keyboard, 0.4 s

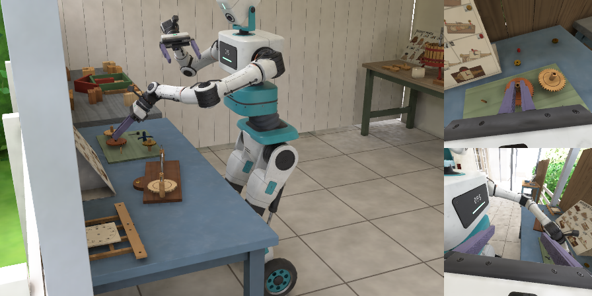R -173 449 2285, 33 41 -85, -94 5 -34, 128. L -459 730 2047, -69 71 -14, -20 0 98, 13. Base. Camera 784, 0 36 93, 100 1 0

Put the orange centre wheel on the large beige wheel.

L> r19 x13
